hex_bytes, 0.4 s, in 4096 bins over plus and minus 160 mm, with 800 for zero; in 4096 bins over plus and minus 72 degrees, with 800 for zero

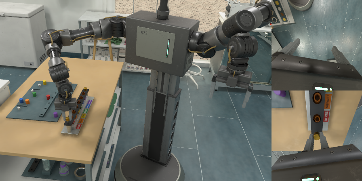R -340 880 1113, 0 100 0, 99 0 14, 21. L 368 509 790, 0 100 0, 89 0 -46, 110. Base. Camera 990, 2 52 85, 100 -4 0

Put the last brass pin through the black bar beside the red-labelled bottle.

7FF801881800800800E46800800800800800800000800800800
